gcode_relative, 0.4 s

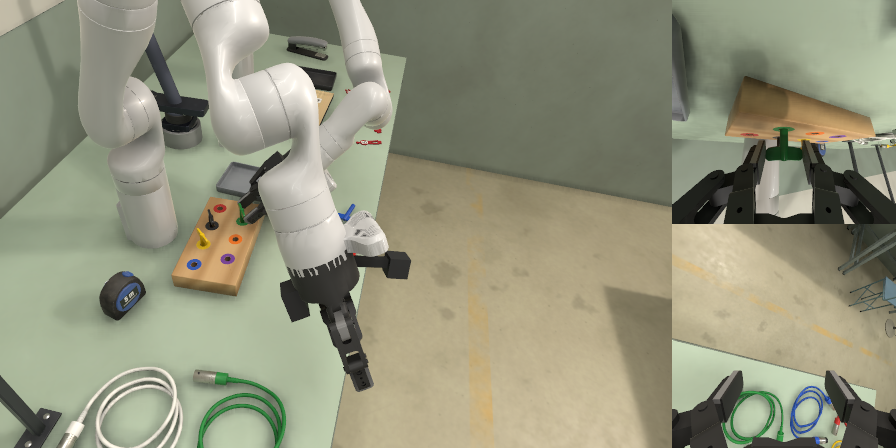R 480 -659 211, 42 -32 -85, 21 -88 44, 85. L 254 -285 71, -68 -39 -63, 50 -87 0, 41. Camera 442 -947 717, -2 71 -71, 99 11 9

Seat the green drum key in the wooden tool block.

T2 G91 G1 X0.0 Y0.0 Z-5.4 A0.0 B0.0 C0.0 S33.0
